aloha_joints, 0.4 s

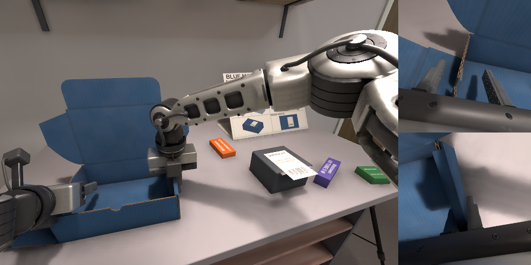R joints 116 5 -120 81 -58 69 -121, 461 6 22, 1 0 -100, 8 -100 0, 9. L joints 112 67 -123 139 -153 69 -85, 462 245 49, 84 6 -55, 7 -100 1, 65. Torso joints 283. Base. Camera 129 -13 348, 89 -12 -44, -14 -99 0
[1.957, 1.163, -2.146, 2.425, -2.675, 1.204, -1.491, 0.59, 2.028, 0.086, -2.099, 1.417, -1.018, 1.210, -2.119, 0.08, 0.283, 0.000, 0.000, 0.000]

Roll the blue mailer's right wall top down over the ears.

[2.152, 1.186, -2.032, 2.350, -2.075, 1.242, -1.805, 0.59, 2.009, 0.077, -2.110, 1.410, -1.022, 1.202, -2.120, 0.06, 0.282, 0.000, 0.000, 0.000]
